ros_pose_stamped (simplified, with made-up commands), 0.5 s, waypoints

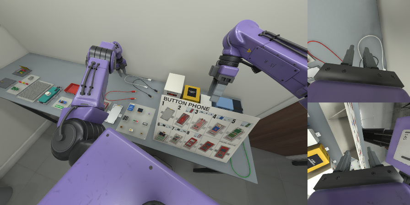R 463 -30 312, -48 -11 -87, -85 -20 49, 50. L 541 615 76, -1 0 -100, 96 -30 -1, 30. Base. Head 32 56. Camera 111 39 652, 47 30 -83, 53 -85 0
right_pose: {position: {x: 0.4627, y: -0.0302, z: 0.3123}, orientation: {x: 0.758, y: -0.600, z: -0.159, w: 0.200}}
right_gripper: {position: 0.0503}
left_pose: {position: {x: 0.5414, y: 0.6147, z: 0.0764}, orientation: {x: -0.805, y: -0.593, z: 0.002, w: 0.002}}
left_gripper: {position: 0.0299}
base: {forward: 0.0000, left: 0.0000, turn_left: 0.000}
head: {pan: 0.561, tilt: 0.978}

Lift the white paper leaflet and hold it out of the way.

right_pose: {position: {x: 0.4648, y: -0.0309, z: 0.2971}, orientation: {x: 0.765, y: -0.590, z: -0.160, w: 0.204}}
left_pose: {position: {x: 0.5425, y: 0.6089, z: 0.0581}, orientation: {x: -0.810, y: -0.586, z: -0.001, w: 0.001}}
